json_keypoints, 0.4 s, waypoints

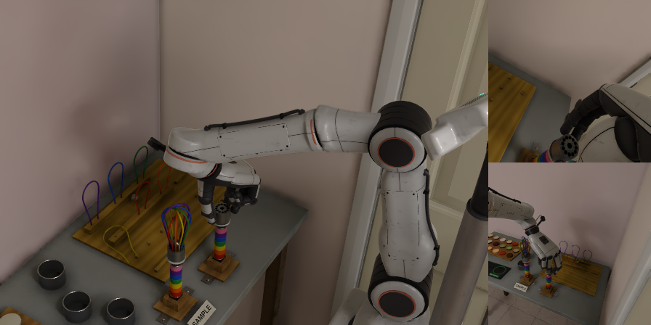R 496 -29 180, -1 0 -100, -20 -98 0, 41, tips 21 36 176, 34 97 178, 9 98 178, -14 58 93, -31 55 85. Base. Camera -148 1135 1395, 36 -69 -63, -86 -50 6
{"arm": {"points": [496.8, -29.1, 300.0, 502.1, 1.0, 180.0, 490.2, -58.6, 180.0], "thumb": [21.5, 35.6, 176.4], "index": [33.9, 97.4, 177.9], "middle": [9.1, 97.9, 178.2], "ring": [-13.8, 57.5, 93.2], "little": [-30.6, 55.3, 84.6]}, "base": [0.0, 0.0, 0.000]}

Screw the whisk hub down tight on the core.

{"arm": {"points": [494.8, -27.9, 300.4, 476.2, -4.2, 180.4, 513.1, -52.5, 180.5], "thumb": [21.6, 35.4, 176.4], "index": [33.9, 97.0, 177.9], "middle": [9.0, 98.0, 178.1], "ring": [-13.8, 57.3, 93.3], "little": [-30.5, 55.7, 84.7]}}
